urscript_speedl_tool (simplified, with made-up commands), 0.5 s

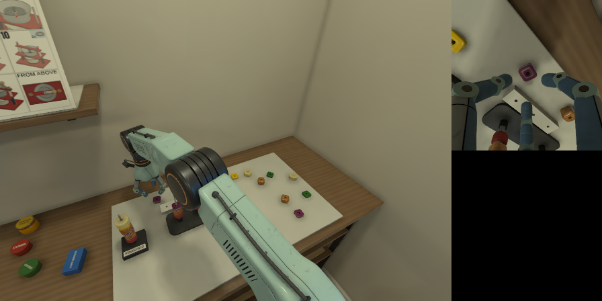R -297 609 524, -1 100 0, 73 1 69, 48, tips 0 -32 147, 28 16 147, -28 16 147. Base. Camera 695, 0 61 79, 100 0 0

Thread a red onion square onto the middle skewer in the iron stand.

speedl(in_tool([0.000, 0.002, 0.043, -0.01, -0.01, 0.00]), a=5)
rq_move(169)
set_thumb([0.000, 0.000, 0.000])
set_index([0.000, 0.000, 0.000])
set_middle([0.000, 0.000, 0.000])
set_base([0.000, 0.000, 0.000])
